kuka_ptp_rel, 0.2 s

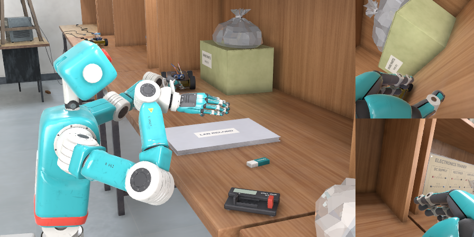R joints 80 55 -18 132 36 -107 91, 379 -221 182, 79 22 -57, 52 -75 41, 63, tips 10 -8 81, 14 69 82, 3 70 83, -8 70 80, -19 69 68. L joints 87 45 -18 34 19 -45 10, 505 483 51, 41 30 -86, -68 -52 -51, 38, tips 32 -27 78, 15 -73 81, 3 -76 82, -9 -76 78, -20 -71 66. Torso joints 211. Camera 9 -1139 456, 28 92 -29, 95 -30 -3

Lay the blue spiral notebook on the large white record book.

L: GRIP(13.1)
L: SET_thumb({thumb_x -2.5, thumb_y -10.6, thumb_z -9.7})
